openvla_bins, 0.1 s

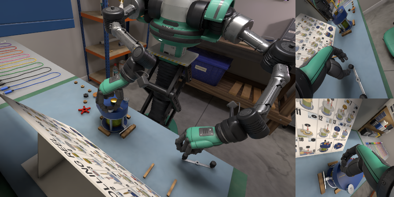R -138 35 552, -15 78 60, -97 1 -25, 15, tips 13 31 124, 24 61 125, 6 62 125, -10 41 57, -22 41 52. L 145 179 529, -15 78 61, 96 26 -10, 31, tips 15 -24 124, 24 -70 126, 6 -70 125, -10 -40 66, -22 -39 59. Base. Camera 525, 12 -79 -60

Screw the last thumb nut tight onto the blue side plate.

128 128 128 128 128 128 45 125 122 129 128 131 128 128 132 129 128 128 128 128 128 129 128 128 128 128 128 128 82 128 128 128 128 128 128 128 128 128 128 128 128 128 128 128 128 128 128
